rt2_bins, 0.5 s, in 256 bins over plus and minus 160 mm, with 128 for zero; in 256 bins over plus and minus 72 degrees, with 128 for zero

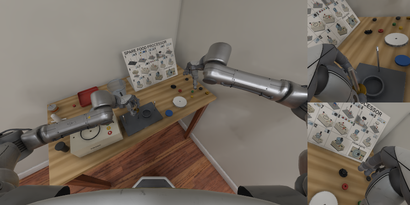R 641 -202 243, 0 0 -100, 98 20 0, 104, tips 9 -10 133, 25 112 135, 6 113 135, -11 113 131. L 524 99 113, -12 -38 -92, -95 32 0, 10, tips 17 -33 122, 18 -70 124, 7 -48 73, -11 -45 65. Base. Head 0 52. Camera 131 0 686, 62 0 -79, 0 -100 0

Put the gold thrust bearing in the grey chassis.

0 128 128 128 128 128 128 0 128 128 128 128 128 128 128 128 128 128 128 128 128 128 73 128 128 128 255 128 126 129 128 129 127 128 127 124 128 126 125 128 128 128 128 128
